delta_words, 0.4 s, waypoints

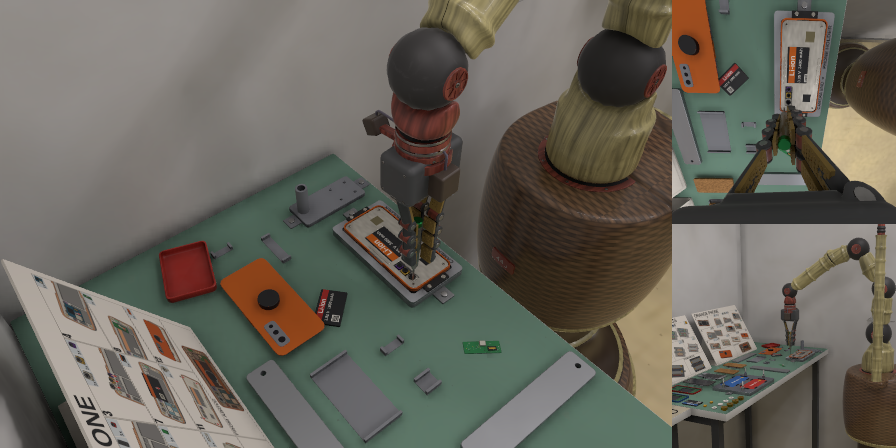R 83 619 544, 1 100 0, 75 -1 66, 10. Base. Camera 1567, -3 72 69, 100 4 0

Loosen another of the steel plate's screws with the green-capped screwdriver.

R left 2 tipaway 1 cw 54 close 10 B500499500
